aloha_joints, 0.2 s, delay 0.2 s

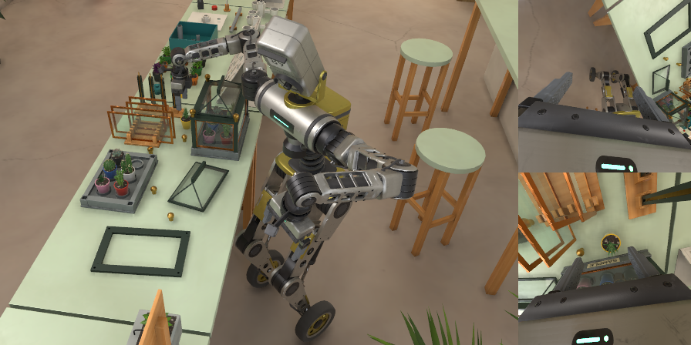R joints 84 128 -96 102 -89 79 21, 132 -611 141, 1 0 -100, -72 -69 -1, 80. L joints -34 117 50 83 -54 100 -163, 419 375 382, 0 -26 -97, 0 -97 26, 110. Torso joints 396. Base. Camera 994 979 1315, -48 -58 -66, -79 61 4
[-0.601, 2.050, 0.871, 1.447, -0.942, 1.743, -2.839, 1.00, 1.472, 2.228, -1.676, 1.782, -1.545, 1.373, 0.359, 0.73, 0.396, 0.000, 0.000, 0.000]

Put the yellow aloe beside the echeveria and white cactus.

[-0.603, 2.045, 0.869, 1.455, -0.946, 1.737, -2.838, 1.00, 1.509, 2.232, -1.777, 1.749, -1.577, 1.311, 0.307, 0.73, 0.399, 0.000, 0.000, 0.000]
